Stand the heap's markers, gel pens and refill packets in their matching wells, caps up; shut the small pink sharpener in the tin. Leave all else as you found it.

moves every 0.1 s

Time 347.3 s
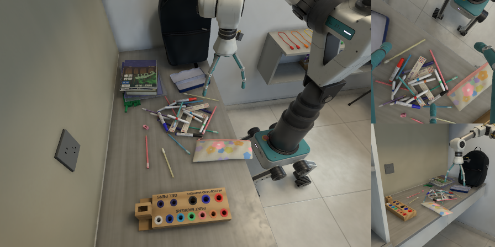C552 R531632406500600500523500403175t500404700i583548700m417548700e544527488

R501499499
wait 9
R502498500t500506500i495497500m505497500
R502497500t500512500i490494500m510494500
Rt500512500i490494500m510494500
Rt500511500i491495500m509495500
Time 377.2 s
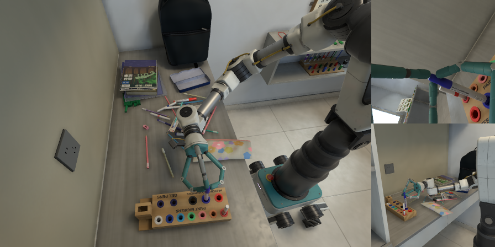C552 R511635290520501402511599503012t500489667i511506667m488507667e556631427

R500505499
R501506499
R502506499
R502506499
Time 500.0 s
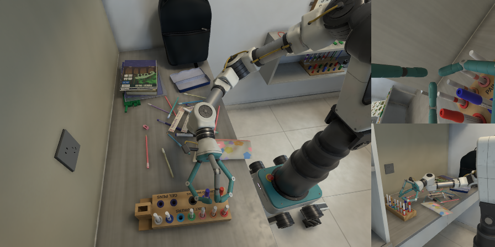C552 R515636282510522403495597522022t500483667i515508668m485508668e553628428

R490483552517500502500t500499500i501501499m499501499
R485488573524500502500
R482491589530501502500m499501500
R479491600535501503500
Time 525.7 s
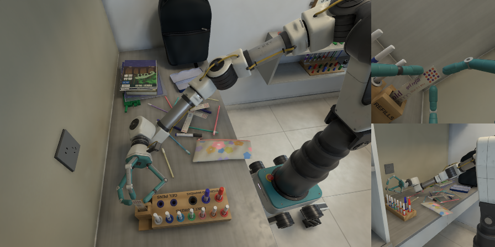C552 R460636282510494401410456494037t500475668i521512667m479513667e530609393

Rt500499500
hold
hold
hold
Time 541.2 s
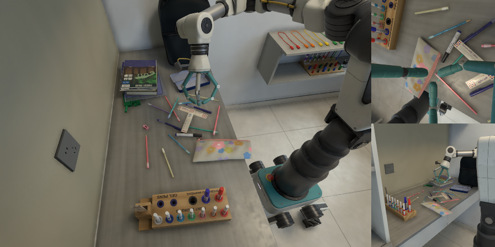C552 R509638375500589454504546589020t500484668i514508667m486508667e566575475

R527524538524448528500
R527529538526446524500
R527534538527444519500
R524537536525446512500
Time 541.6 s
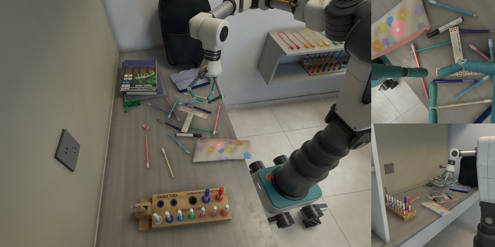C552 R517649390494598480441513580020t500484668i514508667m486508667e570573477

R521541531522452504500
R516544524517467498500
R512546518512482496500
R507538511e495509495
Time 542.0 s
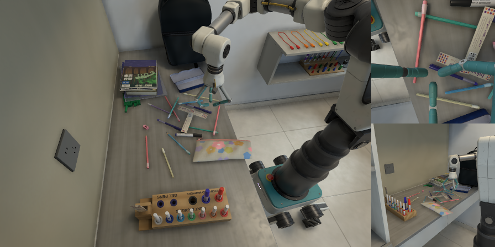C552 R522664399499600498416501555020t500484668i514508667m486508667e568576476

R505527505e498504498
hold
R502505500
hold
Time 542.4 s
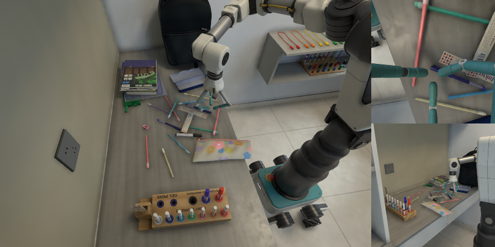C552 R523669400500600499416501554020t500483668i514508667m486508667e568578475

hold
R501499499
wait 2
R500501499501501500500
R500504499
R500510500
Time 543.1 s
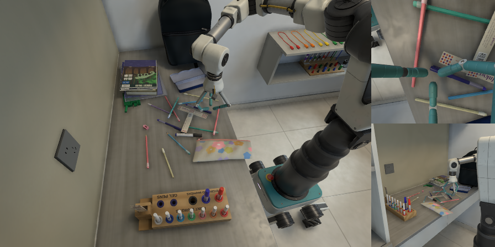C552 R523670400500600500416500555020t500483668i514508667m486508667e567578475

R500516500501500500500
R500519500
R501520499
R501516499
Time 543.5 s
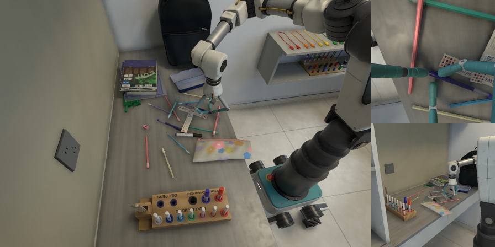C552 R523676400501600500416500555020t500483668i514508667m486508667e566580474

R501512499
hold
hold
hold
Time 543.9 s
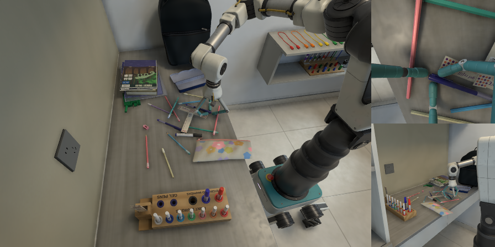C552 R523679400500600500416500555020t500484667i514508667m486508667e566582474

Rt500503500i498499500m502499500
Rt500505500i496498500m504498500
Ri496498500m504498500
Rt500505500i496498500m504497500
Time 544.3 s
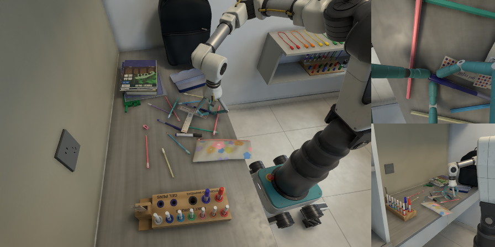C552 R523679400500600500416500555013t500488667i512506668m488507668e566582474

Rt500501499i498499498m502499498
Rt500502498i497498497m504498497
hold
Ri497499499
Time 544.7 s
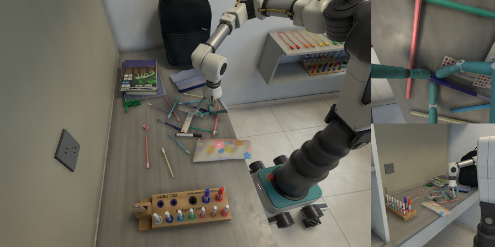C552 R523679400500600500416500555012t500489666i511506666m488507667e566582474

Rt500501500i498500500m502499499
hold
hold
hold
R501495500
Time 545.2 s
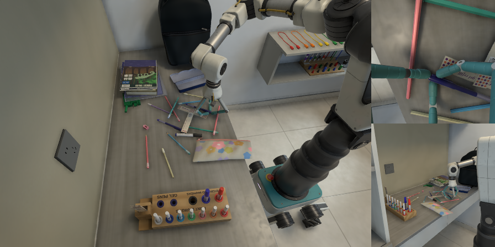C552 R523679400500600500416500555012t500488667i511506667m488507667e566582474

R501489500
R501473499
R500457498499501500500
R498441493497502499500t500500499
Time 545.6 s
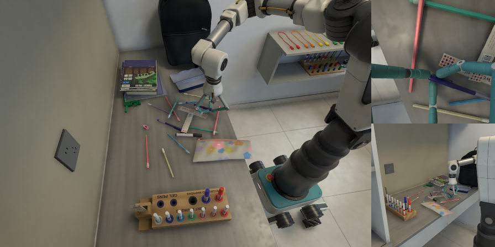C552 R522672400500600500416500555012t500488667i511506667m488507667e567579474

R495431485493505499500
R488427468485509497500
R481426452478515495500m502500499
R473428435469520491500t500500501
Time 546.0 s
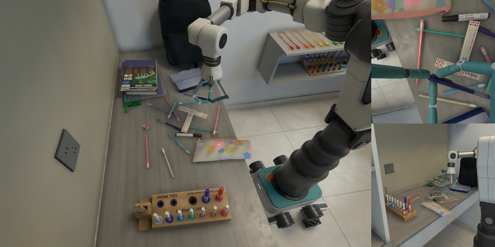C552 R519650391502599486422510562013t500488666i511506667m488507667e566575475

R467432422463523488500e482506487
R464446413459524484500i499500499e479515483
R462461410458524481500
R462480408458523478500
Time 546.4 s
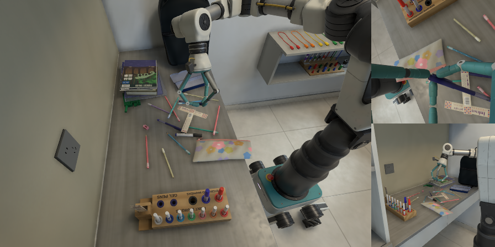C552 R509631366507587450440543568013t500488667i512507667m488507667e559579469

R462494407458522475500i498499499
R462503406458519473500
R463508406459516471500
R465511405461513471500
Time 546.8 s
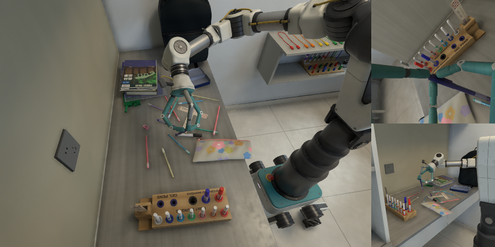C552 R496626333511551415473584547013t500488667i512506667m488507667e550598455

R469513405464510472500t500501499
R476514412470507476500
R484513423477504481500
R493511440485503489500
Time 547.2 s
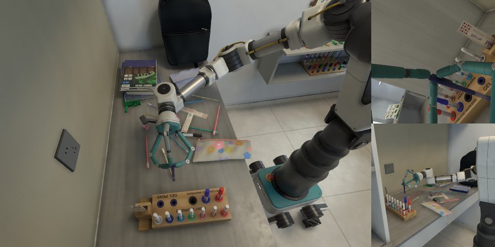C552 R484627300512508401507599509013t500488667i512506667m488507667e546621428

R500509455492502494500e499518460
R502506471
R503503482
hold
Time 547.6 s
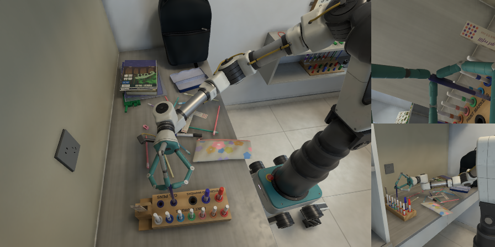C552 R483629289510500401512599501013t500488667i512506667m488507667e546626417

R502500495
hold
hold
hold
R502499500501500501500
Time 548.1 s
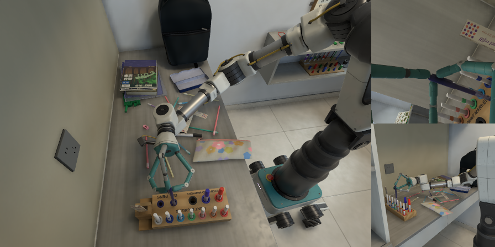C552 R483629287510500401512599501013t500488667i512506667m488507667e546626416

R502500500502500501500
R502501500504500502500
R501502499505500502500i498500499
hold
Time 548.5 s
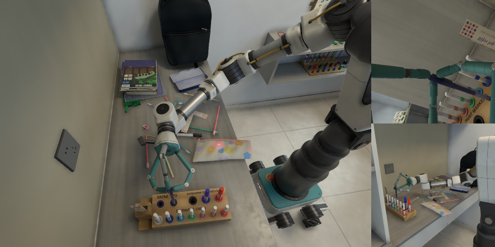C552 R484630287510503401511599504013t500488667i512506667m488507667e545625418

R502501499503500501500t500500501
R502500499502500501500
hold
Rt500500499i499499499m501499499
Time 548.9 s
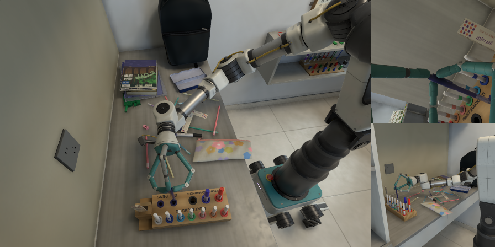C552 R484631287510506401510599507013t500488668i511507667m488507667e544624418

Ri499499500
hold
Ri499500500m501500500
hold
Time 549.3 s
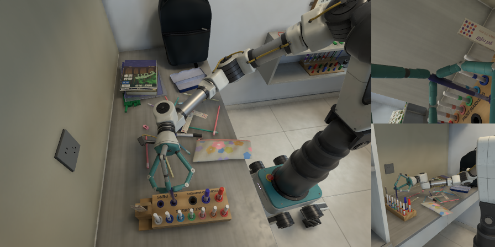C552 R484631287510506401510599507013t500487667i512506667m488506667e544624418

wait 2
R501499500
hold
R500499500
hold
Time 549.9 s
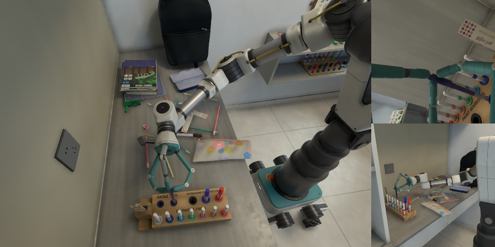C552 R484631287510506401510599507014t500487667i512507667m488507667e544624418

R499500500
R500502500
R501504500
R501505499
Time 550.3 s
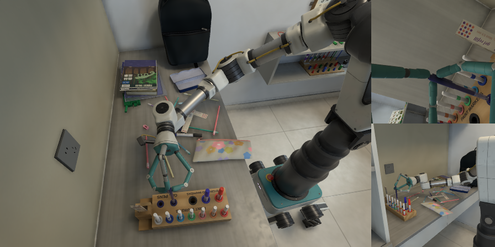C552 R483632287510506401510599507014t500487667i512507667m488507667e544624418

R502505499
R501505499
R502506499
R501506499
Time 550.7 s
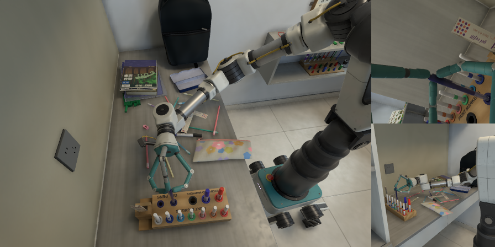C552 R483633287510506401510599507014t500487667i512507667m488507667e545625417

R501506499
R501506499
R501506500
R502506500
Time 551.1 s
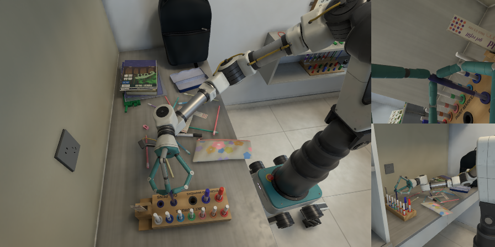C552 R483636287510506401510599507014t500487667i512507667m488507667e545625416

R501506500
R501506499
R501505499
Rt500499501i500500499m500500499
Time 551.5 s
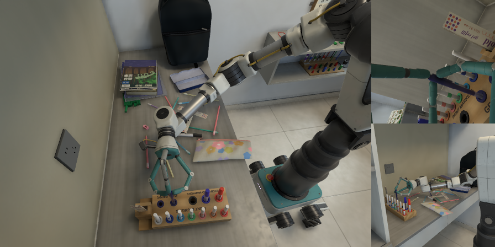C552 R483638287510506401510599507014t500487667i512507667m488507667e546626416

Rt500497501i502501500m498501500
Rt500496500i503502500m498502500
Rt500497500
hold
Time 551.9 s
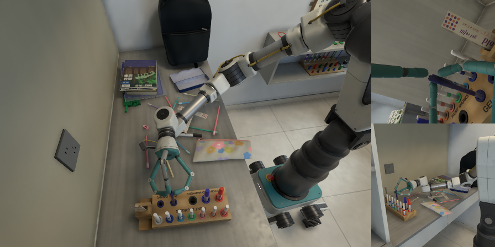C552 R483639287510506401510599507020t500483667i515508667m486508667e546626416

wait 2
R501498503
R500497508
R499495516
R499493523501500500500
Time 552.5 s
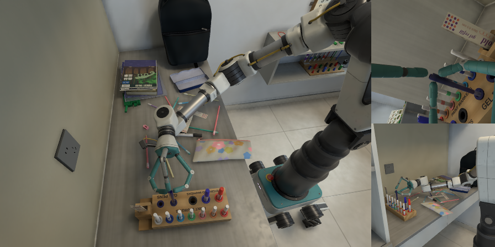C552 R483638289510506401510599507021t500483667i515508667m486509667e546626417

R499492531503500498500
R501491539506500496500
R503491549512502491500
R507491558519503485500t500497500i502501500m497501500
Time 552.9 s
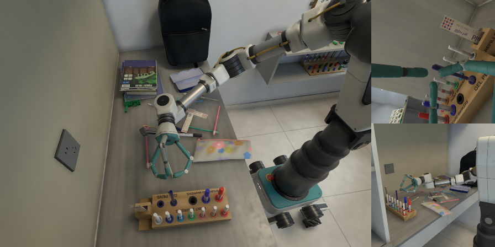C552 R483636299510510401512599511021t500483667i515508667m486509667e547622428

R511491568527506480500t500491500i507504500m492504500
R515491576532509476500t500492500
R516491582535513474500
R517492584537517474500
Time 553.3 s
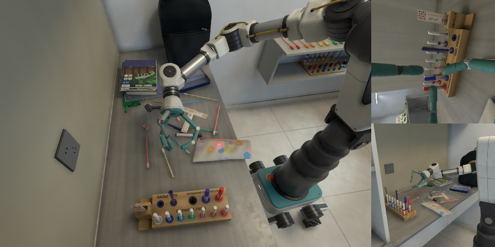C552 R487636326507541409540583540037t500475668i521512667m478512667e549601451

R517492585538520475500
R517493586538523476500
R518497587538527478500
R518503589539530481500
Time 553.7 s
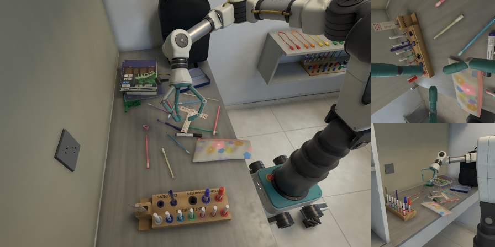C552 R492636356503573432571547553038t500474668i522512667m478513667e555580466

R518517589539534484500e523466523
R518531589539535487500e520475518
R517544582535534491500
R515551572531530495500
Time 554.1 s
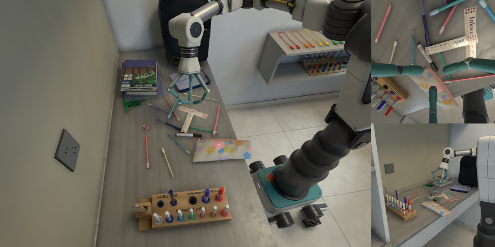C552 R498646387498595468593514534038t500474668i522512667m478513667e563570473

R511553553523524498500
R508551536516516499500
R505540519509509500500
R503528509505504500500
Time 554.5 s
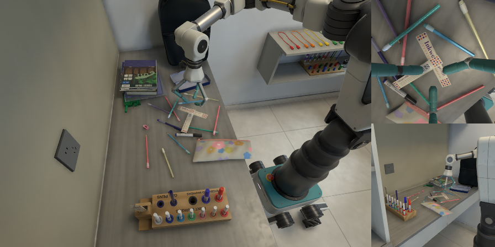C552 R501664404495599489599506514038t500474668i522512667m478513667e564572474

R502514503
hold
R501501499
hold
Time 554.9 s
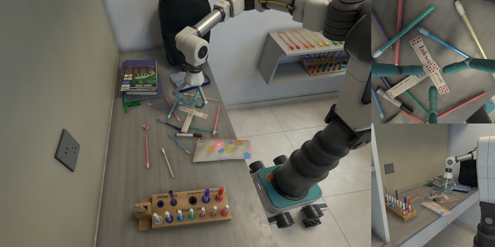C552 R501667405495599491599506513038t500474668i522512667m478513667e564573474

hold
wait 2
R501501498501498500500
R501505498502496499500
R501512498503494498500
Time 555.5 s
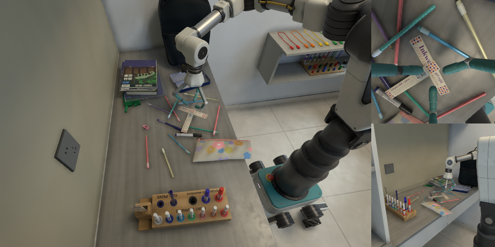C552 R501668404495600492599506515038t500474668i522512667m478513667e563573473

R500518498503492498500
R500522498
R500523497501496499500
R501519498501498500500
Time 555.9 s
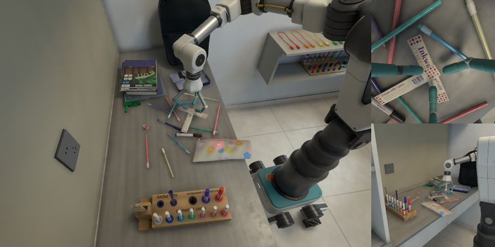C552 R501675404498600494598503522038t500474668i522512667m478513667e560576471

R501514498
hold
R501502499
hold
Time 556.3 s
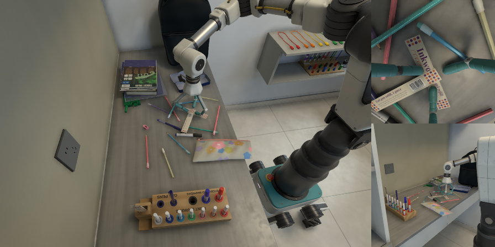C552 R501678404498600495597503523037t500475667i522512667m478513667e559577470

Rt500502501i498499500m502499500
Rt500507501i493496500m507496500
Rt500511501i490494500m510494500
Rt500502500i497498499m503499499
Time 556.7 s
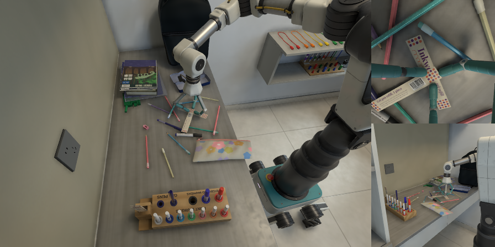C552 R501678404498600495597504523022t500483667i514508667m484510668e559577470

Rt500501499i499499498m502498498
Rt500503499i497499498m504497498
hold
hold
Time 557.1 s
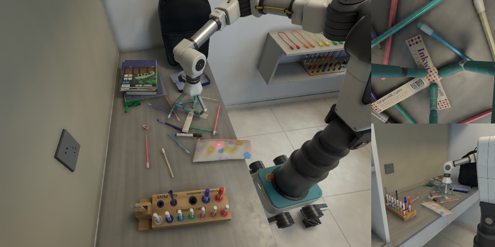C552 R501679404498600495597503523022t500482666i514508666m485510667e559577470

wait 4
R502497500
R502490500
R501473500
R500453499499501500500
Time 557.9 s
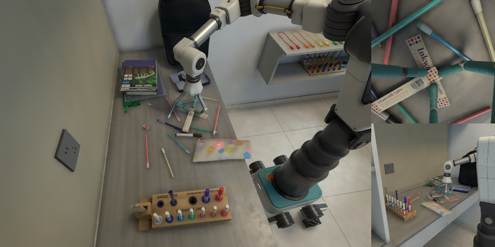C552 R501676404498600495597503523021t500483667i514508667m485510667e560576471

R499435496498503499500
R498424492496507499500e505478506
R494418483493514497500
R489416473488522495500
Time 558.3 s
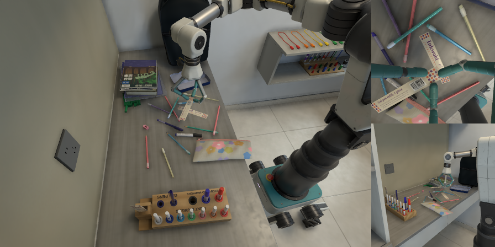C552 R500654402498600491599503516021t500483667i514508667m485510667e561570473

R484417461482532491500
R479419451478540487500
R475429442474546481500
R472441436473549476500
